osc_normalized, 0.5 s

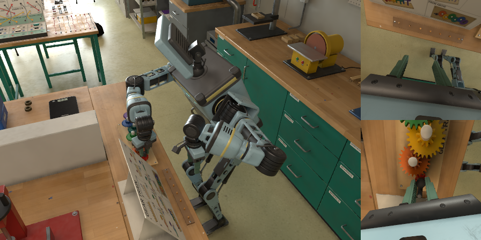R 461 96 67, 3 -16 -99, -98 -22 1, 22. L 343 387 195, 0 0 -100, -9 -100 0, 60. Base. Camera 777 1168 1131, -34 -71 -62, -90 44 -1

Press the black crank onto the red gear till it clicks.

[-0.007, 0.003, -0.019, 0.000, 0.000, 0.000, 0.80, 0.000, 0.000, 0.000, 0.000, 0.000, 0.000, -0.09, 0.000, 0.000, 0.000]
